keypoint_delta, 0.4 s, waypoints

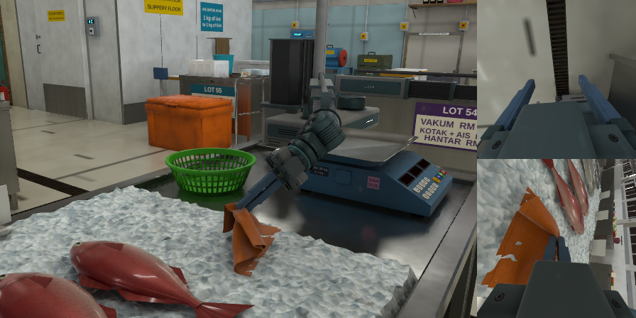R 14 302 764, -72 51 -48, -60 -80 6, 3. L 1127 418 1549, 0 100 0, -58 0 -81, 80. Camera 1168, 0 26 97, 100 -1 0

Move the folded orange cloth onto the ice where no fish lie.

R442514521501528540492532561 L500500500500500500500500500
